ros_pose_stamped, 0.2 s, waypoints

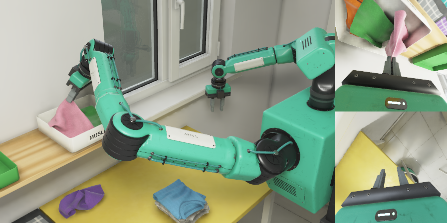R 682 -256 943, 0 0 -100, -50 -87 0, 34. L 680 497 1263, 45 32 -83, -48 87 7, 3. Base. Camera -458 1077 1907, 65 -58 -49, -67 -75 0
right_pose: {position: {x: 0.6818, y: -0.2560, z: 0.9426}, orientation: {x: 0.966, y: -0.258, z: -0.001, w: 0.000}}
right_gripper: {position: 0.0345}
left_pose: {position: {x: 0.6801, y: 0.4966, z: 1.2628}, orientation: {x: -0.229, y: 0.929, z: 0.106, w: 0.270}}
left_gripper: {position: 0.0027}
base: {forward: 0.0000, left: 0.0000, turn_left: 0.000}

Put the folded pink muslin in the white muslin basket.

right_pose: {position: {x: 0.6817, y: -0.2559, z: 0.9427}, orientation: {x: 0.966, y: -0.258, z: -0.001, w: 0.000}}
left_pose: {position: {x: 0.6869, y: 0.4842, z: 1.2555}, orientation: {x: -0.225, y: 0.931, z: 0.112, w: 0.266}}
left_gripper: {position: 0.0040}
base: {forward: -0.0001, left: 0.0000, turn_left: 0.000}
